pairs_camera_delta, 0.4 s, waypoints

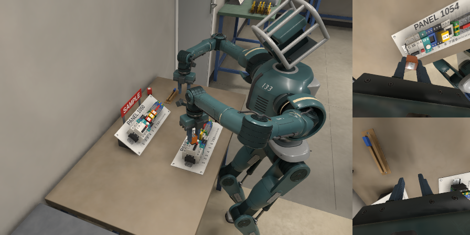R 43 -139 1522, 0 79 61, 93 23 -30, 37. L 71 83 1157, 0 80 60, 86 -30 40, 27. Base. Camera 915, 1 -79 -61

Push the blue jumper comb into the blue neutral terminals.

R: position x=-40 y=-59 z=+93 rotation rx=-0.1 ry=-0.7 rz=+0.1 | L: position x=+40 y=-59 z=+94 rotation rx=+0.1 ry=+33.2 rz=+25.2 grip=-11 | base forward=+0 left=+0 turn_left=+0.0
